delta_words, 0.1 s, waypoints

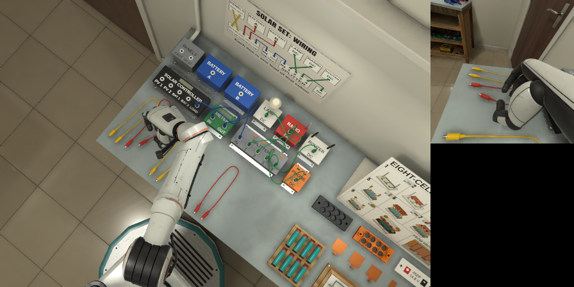R -215 1364 257, -31 93 -20, -53 1 85, 10, tips 25 44 155, 25 89 156, 9 62 106, -14 57 94, -30 55 84. Base. Camera 1404, 1 99 16, 100 -1 0

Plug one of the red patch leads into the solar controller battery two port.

R right 0 tipaway 0 open 1t500499500i500501500m500500500r500500500l500500499 B500500500
